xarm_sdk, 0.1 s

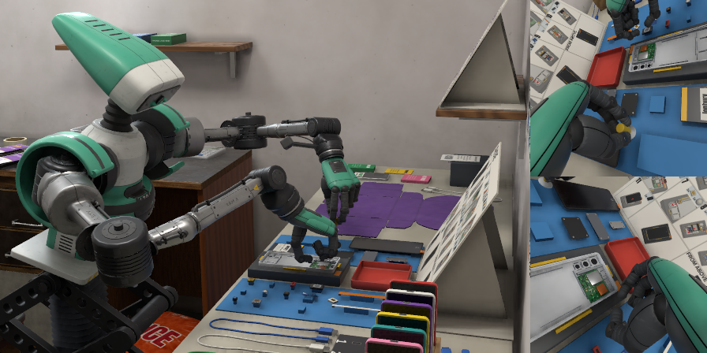R 571 -56 43, 2 1 -100, 83 55 2, 5, tips 18 32 107, 18 61 108, 6 43 75, -10 40 67, -22 39 60. L 562 163 73, 0 -1 -100, -57 82 0, 4, tips 15 -36 125, 25 -55 126, 6 -56 125, -10 -43 56, -22 -41 51. Base. Camera 907 -1483 614, -29 92 -25, 96 29 -2
right.set_servo_cartesian([571.1, -55.6, 43.5, 178.9, 0.2, 123.4])
right.set_gripper_position(46)
right.move_thumb(17.6, 32.2, 106.6)
right.move_index(18.2, 61.4, 107.7)
right.move_middle(6.4, 43.3, 74.7)
right.move_ring(-10.1, 39.9, 66.6)
right.move_little(-21.6, 38.8, 59.5)
left.set_servo_cartesian([562.0, 163.3, 72.8, -179.8, -0.3, -145.3])
left.set_gripper_position(37)
left.move_thumb(15.3, -36.2, 124.7)
left.move_index(24.9, -55.0, 125.7)
left.move_middle(5.9, -55.8, 125.2)
left.move_ring(-10.1, -43.4, 55.7)
left.move_little(-21.9, -41.4, 50.8)
base.move(0.0, 0.0, 0.0)

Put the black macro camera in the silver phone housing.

right.set_servo_cartesian([565.3, -70.6, 44.0, 178.9, 0.2, 132.4])
right.set_gripper_position(49)
right.move_thumb(17.7, 31.8, 106.9)
right.move_index(18.1, 62.1, 108.2)
right.move_middle(6.4, 43.4, 74.9)
right.move_ring(-10.2, 40.0, 66.8)
right.move_little(-21.4, 38.8, 59.5)
left.set_servo_cartesian([562.0, 163.3, 72.7, -179.8, -0.3, -145.3])
left.set_gripper_position(0)
left.move_thumb(17.7, -48.2, 120.9)
left.move_index(22.4, -46.5, 122.7)
left.move_middle(5.7, -50.6, 122.4)
left.move_ring(-10.4, -43.0, 55.7)
left.move_little(-21.2, -40.6, 51.6)
base.move(-0.1, 0.0, 0.0)
